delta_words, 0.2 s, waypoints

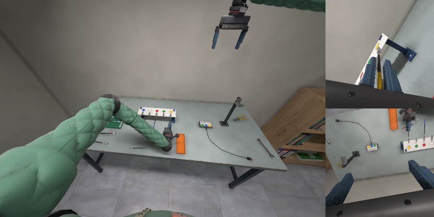R 326 139 635, 0 100 0, -100 0 5, 110. L 64 761 630, 18 -2 98, 27 96 -3, 16. Camera 880, 0 67 74, 100 0 0

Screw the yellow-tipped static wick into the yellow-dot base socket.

R right 0 tipaway 0 L up 1 tipaway 0
